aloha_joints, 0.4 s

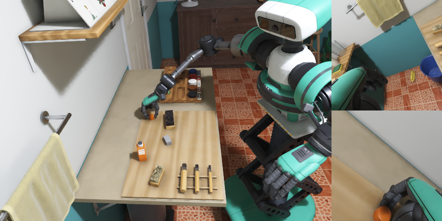R joints 71 64 -79 100 42 -61 69, 565 -326 29, 0 0 -100, 94 -35 0, 24, tips 15 25 124, 24 63 125, 7 64 125, -10 40 66, -22 39 59. L joints -8 53 59 134 75 -105 11, 334 419 263, 0 -1 -100, -100 2 0, 85, tips 15 3 125, 21 -97 125, 4 -97 125, -12 -97 122, -28 -98 106. Torso joints 240. Base. Camera 718 800 857, -17 -80 -58, -96 26 -8
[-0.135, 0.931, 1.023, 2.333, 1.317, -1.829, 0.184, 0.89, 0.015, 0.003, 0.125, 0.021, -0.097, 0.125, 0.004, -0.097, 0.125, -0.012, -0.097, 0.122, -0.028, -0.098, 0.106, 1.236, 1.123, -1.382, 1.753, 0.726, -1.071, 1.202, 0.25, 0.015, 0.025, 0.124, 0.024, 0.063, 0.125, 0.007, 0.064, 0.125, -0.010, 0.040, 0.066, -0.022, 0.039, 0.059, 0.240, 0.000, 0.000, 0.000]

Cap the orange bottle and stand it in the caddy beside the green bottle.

[-0.135, 0.930, 1.023, 2.333, 1.317, -1.829, 0.183, 0.89, 0.015, 0.003, 0.125, 0.021, -0.097, 0.126, 0.004, -0.097, 0.125, -0.012, -0.097, 0.122, -0.028, -0.098, 0.106, 1.250, 1.116, -1.372, 1.769, 0.727, -1.097, 1.198, 0.06, 0.016, 0.045, 0.118, 0.022, 0.052, 0.123, 0.006, 0.054, 0.121, -0.010, 0.040, 0.061, -0.020, 0.040, 0.055, 0.240, 0.000, 0.000, 0.000]
